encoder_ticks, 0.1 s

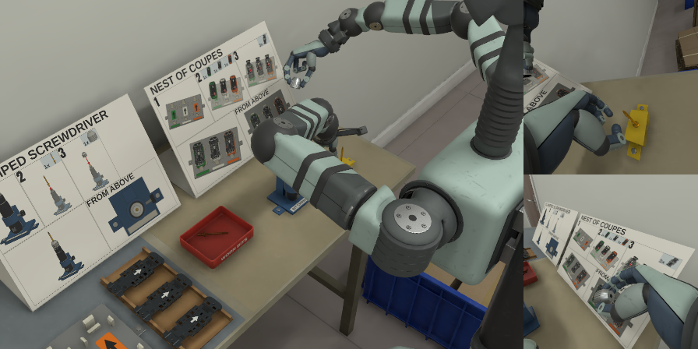R joints 110 40 52 69 13 -39 -37, 628 -174 194, -22 60 -77, 94 35 1, 21, tips 12 22 104, 20 55 105, 5 55 106, -8 37 47. L joints 96 2 68 87 34 10 -41, 476 -151 64, -18 -19 -96, -77 64 1, 8, tips 14 -24 91, 15 -54 92, 5 -36 62, -8 -34 55. Torso joints 714. Base. Camera -213 866 1114, 50 -54 -68, -73 -68 1
3295,2509,2644,2835,2194,1601,1628,21,12,22,104,20,55,105,5,55,106,-8,37,47,3145,2075,2823,3034,2430,2157,1586,8,14,-24,91,15,-54,92,5,-36,62,-8,-34,55,714,0,0,2048

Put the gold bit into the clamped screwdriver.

3295,2509,2644,2836,2194,1601,1628,6,13,34,101,19,49,104,5,49,103,-8,37,47,3136,2070,2816,3030,2420,2165,1582,8,14,-24,91,15,-54,92,5,-37,62,-8,-34,54,714,0,0,2048
